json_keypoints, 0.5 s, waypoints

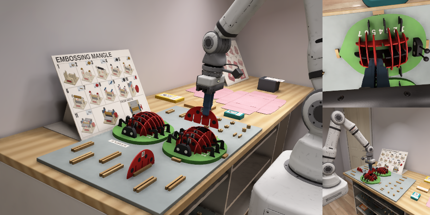R 433 -119 142, 0 0 -100, 0 100 0, 2. Base. Camera -6 884 459, 50 -82 -28, -83 -54 10
{"arm": {"points": [432.9, -119.1, 262.4, 433.4, -129.6, 142.3, 433.4, -107.9, 142.4]}, "base": [0.0, 0.0, 0.000]}

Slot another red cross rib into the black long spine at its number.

{"arm": {"points": [431.6, -121.1, 256.6, 431.6, -131.0, 136.6, 431.4, -111.0, 136.7]}, "base": [-0.2, 0.0, 0.000]}
